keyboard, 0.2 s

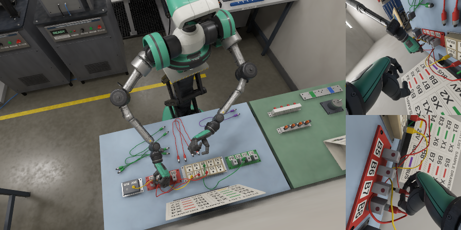R -109 1091 131, -38 47 -80, 89 -6 -45, 3, tips 18 34 106, 18 58 109, 7 45 62, -10 43 56, -22 42 51. L 107 945 264, -3 17 -99, 100 -1 -3, 15, tips 17 -26 106, 18 -67 107, 6 -43 74, -10 -40 66, -21 -39 60. Base. Camera 2021, -3 88 47, 100 3 0

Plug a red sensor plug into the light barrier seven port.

R> a2 w12 x3
